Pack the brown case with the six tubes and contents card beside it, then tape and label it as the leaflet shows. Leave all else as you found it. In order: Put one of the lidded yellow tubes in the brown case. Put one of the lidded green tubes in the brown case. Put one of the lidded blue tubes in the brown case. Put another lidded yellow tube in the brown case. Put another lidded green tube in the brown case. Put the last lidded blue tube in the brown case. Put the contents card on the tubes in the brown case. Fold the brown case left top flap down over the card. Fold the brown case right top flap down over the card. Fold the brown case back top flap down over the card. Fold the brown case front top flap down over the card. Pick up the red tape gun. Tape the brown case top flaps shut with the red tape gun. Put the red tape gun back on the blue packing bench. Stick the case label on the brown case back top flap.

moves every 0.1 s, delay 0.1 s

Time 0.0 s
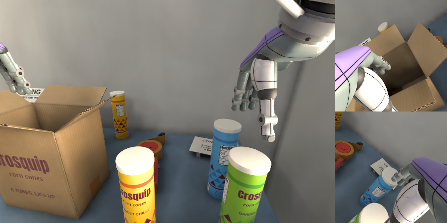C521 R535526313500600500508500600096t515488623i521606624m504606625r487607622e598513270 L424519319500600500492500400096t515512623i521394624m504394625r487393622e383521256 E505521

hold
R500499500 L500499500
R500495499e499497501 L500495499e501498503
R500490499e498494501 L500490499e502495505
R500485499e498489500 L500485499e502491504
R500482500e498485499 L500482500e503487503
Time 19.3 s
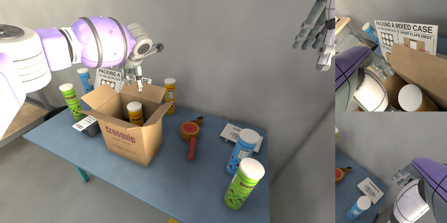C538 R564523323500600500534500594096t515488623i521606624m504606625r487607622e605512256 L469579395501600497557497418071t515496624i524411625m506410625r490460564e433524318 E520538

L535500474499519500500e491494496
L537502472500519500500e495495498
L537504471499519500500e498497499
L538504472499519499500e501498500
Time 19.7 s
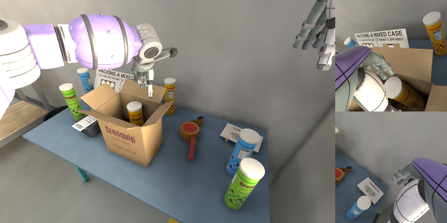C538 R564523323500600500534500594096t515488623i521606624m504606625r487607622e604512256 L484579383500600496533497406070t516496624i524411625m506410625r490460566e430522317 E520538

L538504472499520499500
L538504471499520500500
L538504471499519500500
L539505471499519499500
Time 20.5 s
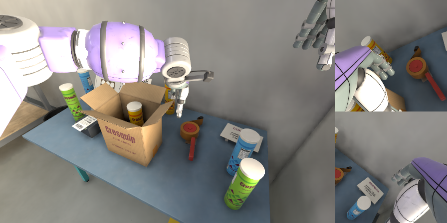C538 R564523323500600500534500594096t515488623i521606624m504606625r487607622e604512256 L517583358497600496474495404070t516496624i524411625m506410625r490460566e438522319 E520538

L538504471499519500500
L538505471499520500500
L539505471499520499500e521501503
L538504471499519499500
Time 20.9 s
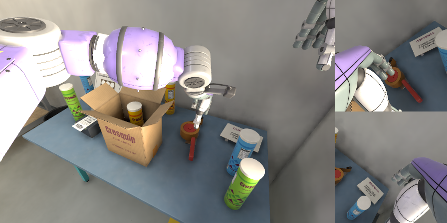C538 R564523323500600500534500594096t515488623i521606624m504606625r487607622e605512256 L531585347496600496451494413070t516496624i524411625m506410625r490460566e446523320 E520538

L538503471500519499500
L538504471500520500500
L539505471499520500500e528503500
L539504471499519500500e529502499
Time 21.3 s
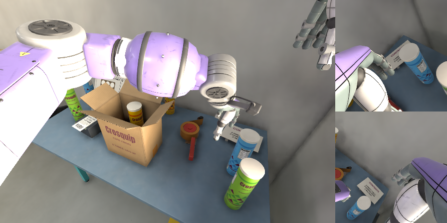C538 R564523323500600500534500594096t515488623i521606624m504606625r487607622e605512256 L549587333495600496426494433070t516496624i524411625m506410625r490460566e457524321 E520538

L538504471500519499500e529504498
L536505472500519499500e528506497
L533503475500517499500
L526503480499513500500
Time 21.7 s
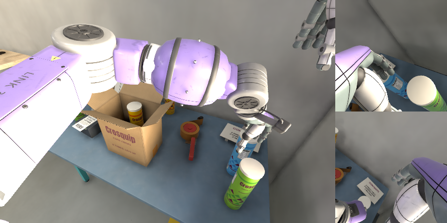C538 R564523323500600500534500594096t515488623i521606624m504606625r487607622e605512256 L564588323494600498412494453070t516496624i524411625m506410625r490460566e469526320 E520538

L517502487499508500500
hold
L501500499500501499500
hold
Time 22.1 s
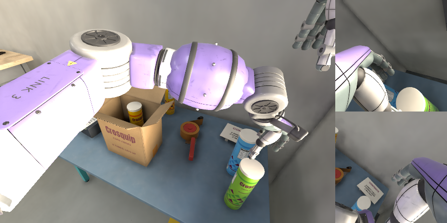C538 R564523323500600500534500594096t515488623i521606624m504606625r487607622e605512256 L567589320494600497409494458070t516496624i524411625m506410625r490460566e473527319 E520538

hold
L500509500t499505500i500494500m500495500
L500519500t499508500i500491500m500492500
L499526500
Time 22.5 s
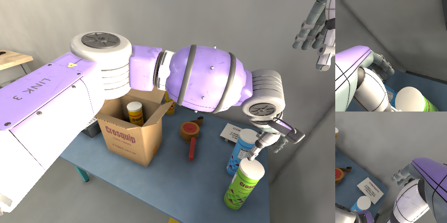C538 R564523323500600500534500594096t515488623i521606624m504606625r487607622e605512256 L567594320494600497409494458083t515502624i524404626m506404626r490460566e473530319 E520538

L499527500t500504500e502512501
L499527500
L499525500
L500522500
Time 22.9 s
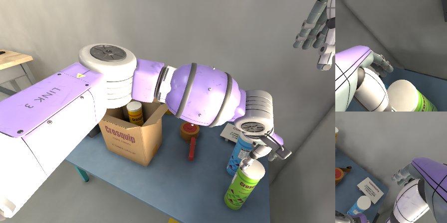C538 R564522322500600500534500594096t515488623i521606624m504606625r487607622e604512256 L566604320495600497409494458087t515504624i524402626m506402625r490460566e473535319 E520538

L500521500
L500518501
L500516500
L500510500
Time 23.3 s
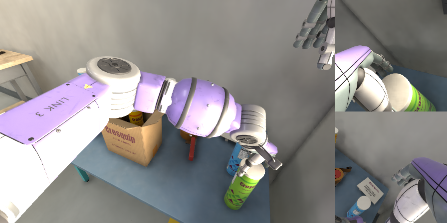C538 R564523322500600500534500594096t515488623i521606624m504606625r487607622e604512256 L566611320494600497409494458087t515504624i524402626m506402625r490460566e474540319 E520538

hold
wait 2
Lt500495500i500505500m500505500
hold
Lt500495500i500504500m500505500
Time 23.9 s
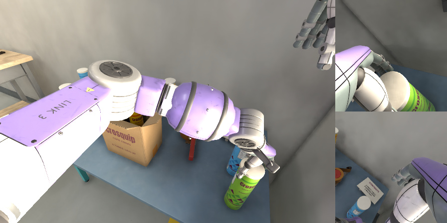C538 R564523323500600500534500594096t515488623i521606624m504606625r487607622e604512256 L566612320495600497409494458079t515500624i524406626m506406625r490460566e474541319 E520538

Lt500496500i500504500m500505500
Lt500495500i500504500m500505500
Li500504500m500505500
Lt500496500i500504500m500505500
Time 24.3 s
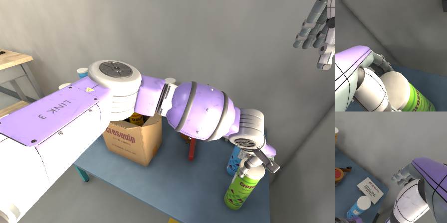C538 R564523322500600500534500594096t515488623i521606624m504606625r487607622e604512256 L566612320495600497409494458066t515494624i524412626m506414626r490460566e474541319 E520538

Lt500496500i500504500m500505500
Lt500496500i500504500m500505500
Lt500501500i500504500m501500500
Lt500501500i500504500
Lt500496500i500501500m500502500
Lt500489500i500501500m500505499r500500498
Lt501484500i499504500m500507499r500500497
L499494500i499505500
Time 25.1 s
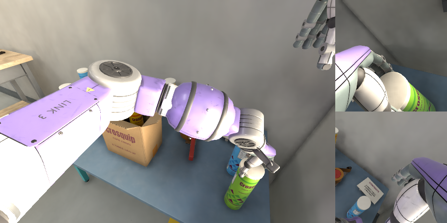C538 R564523322500600500534500594096t515488623i521606624m504606625r487607622e604512256 L566612320495600497409494458063t515493625i524415626m506415625r490460564e474541319 E520538

L498483501i499507500m500508499r500500497e498487501
L495469504500499500500t500487499r500500497e493478502
L491457507500496500500e488473503
L484453511500492500500r500500497e482472503
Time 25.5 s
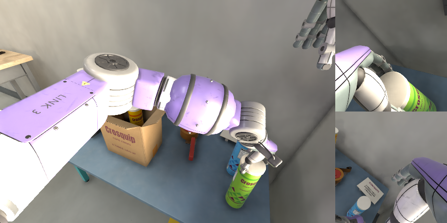C538 R564523323500600500534500594096t515488623i521606624m504606625r487607622e604512256 L564601322495600497410494456062t515492625i524415626m506415626r490460561e471533320 E520538

L477453516500488500500e478471502
L472456520500487500500i500506500r500499497
L470458522500486501500
L470459522499486501500
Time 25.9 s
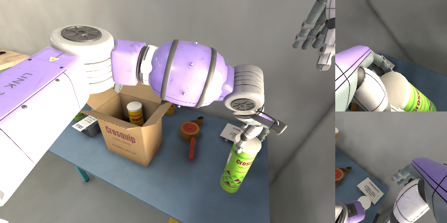C538 R564523323500600500534500594096t515488623i521606624m504606625r487607622e605512256 L555585328495600497418494443062t515492624i524416626m506415626r490459558e461523320 E520538

L470459522500486500500r500499499
L470458522500485500500e475476495
L470458522500485501500
L470459522500486501500r499499499
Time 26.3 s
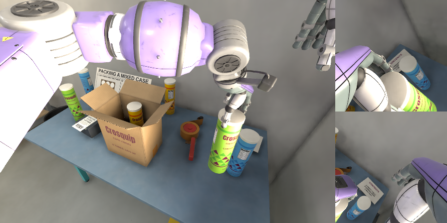C538 R564523323500600500534500594096t515488623i521606624m504606625r487607622e605512256 L542567337496600496432494427062t515492624i524416626m507415626r490458556e450513318 E520538

L470459522500486500500
L469458523500486500500
L469458522500486501500e485481491
L470459522500486501500e488482492
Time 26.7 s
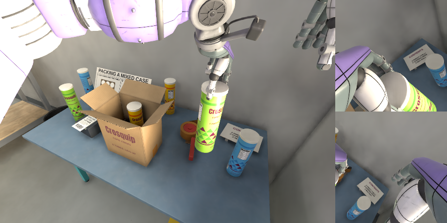C538 R564523323500600500534500594096t515488623i521606624m504606625r487607622e605512256 L530550346497600495448494415062t515492624i524416626m507415626r489457556e443507315 E520538

L470459523500485500500e490482490
L468463524500485500500
L465466525500485501500
L462469527500484501500
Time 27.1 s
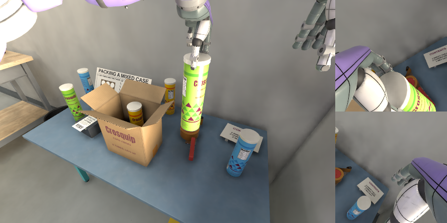C538 R564523323500600500534500594096t515488623i521606624m504606625r487607622e604512256 L516534356498600494468494406062t515492624i524416626m507415626r489457556e438501312 E520538

L462478528500483501500
L461487529501482500500e492496496
L463495527501482500500e492498497
L462502527501481500500e493501499
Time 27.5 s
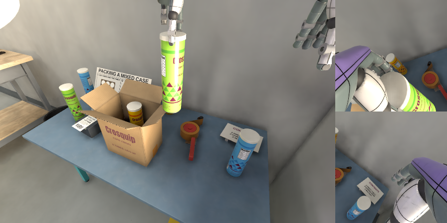C538 R564523323500600500534500594096t515488623i521606624m504606625r487607622e604512256 L501526367500600494492494401062t515492624i524416626m507415626r489457556e435499310 E520538

L461508528500480501500e494504500
L461514528500481501500e494508502
L462516528501482500500e494507502
L467517524500484500500
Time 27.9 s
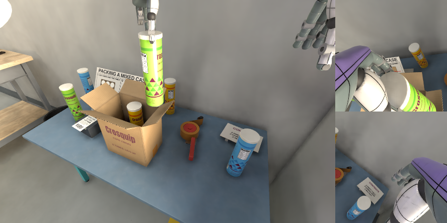C538 R564523323500600500534500594096t515488623i521606624m504606625r487607622e605512256 L482531381501600494522494403062t515492624i524416626m507415626r489457556e432502311 E520538

L475512518500488500500
L485507510501493501500
hold
hold
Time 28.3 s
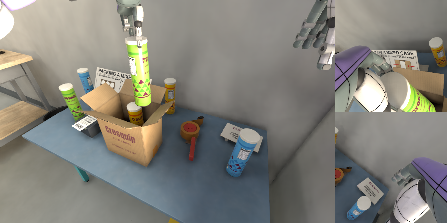C538 R564523323500600500534500594096t515488623i521606624m504606625r487607622e604512256 L475534386502600495534494406062t515492624i524416626m507415626r489457556e432503311 E520538

hold
hold
L500510501
L500520501
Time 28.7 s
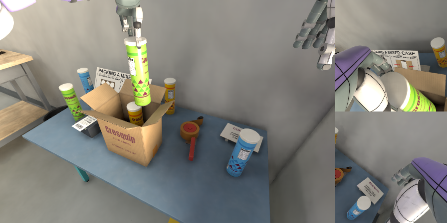C538 R564523323500600500534500594096t515488623i521606624m504606625r487607622e604512256 L475535386502600495534495406062t515492624i524416626m507415626r489457556e431504312 E520538

L499527500
L499528500
L500529500
L500530500t502486500i499506500
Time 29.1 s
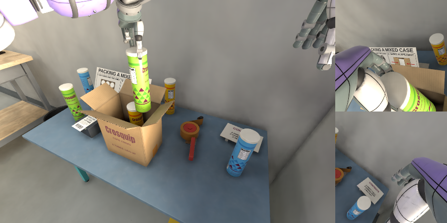C538 R564523323500600500534500594096t515488623i521606624m504606625r487607622e605512256 L475548386501600495534495406062t515492624i524416626m507415626r489457556e429509313 E520538

L501534501500500499500e495511502
L501540502e494513501
L502547503501500499500e497517504
L502554504501500499500e498522505
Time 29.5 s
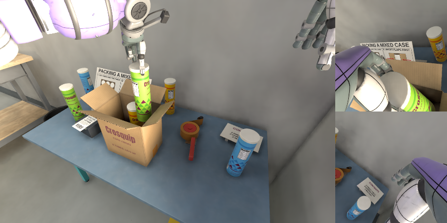C538 R564523323500600500534500594096t515488623i521606624m504606625r487607622e605512256 L476565387502600495534495406062t516492625i524415626m507415626r489457556e427516314 E520538

L502555505501500498500t500487499e499523505
L502555505501500498500e501523505
L502555504502500498500e502525505
L503549504e504522504
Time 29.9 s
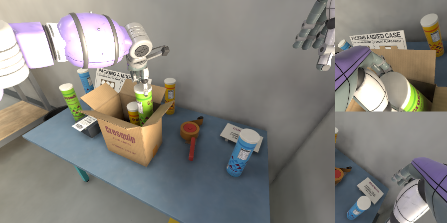C538 R564523323500600500534500594096t515488623i521606624m504606625r487607622e605512256 L477588389505600497533495406062t516492625i524415626m507415626r489457556e427525316 E520538

L502541503e506518504
L501532502e506513503
L500525501t499486499
L500520500
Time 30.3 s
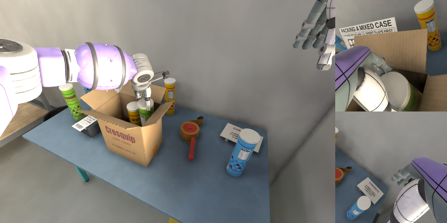C538 R564523323500600500534500594096t515488623i521606624m504606625r487607622e604512256 L477601390505600497533496406062t516492625i524415626m507415626r489457556e430532317 E520538

L500520499
L500516500
L500511500
hold
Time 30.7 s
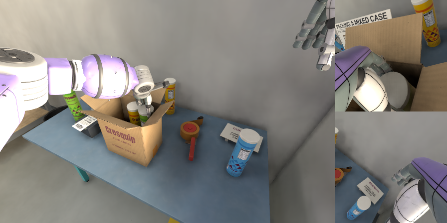C538 R564523323500600500534500594096t515488623i521606624m504606625r487607622e605512256 L477609390505600497533496406062t515492625i524416626m507415626r489457556e431535318 E520538

hold
hold
Lt500493500i500503500m500504500
L500500500t501500500i500501500m500501500
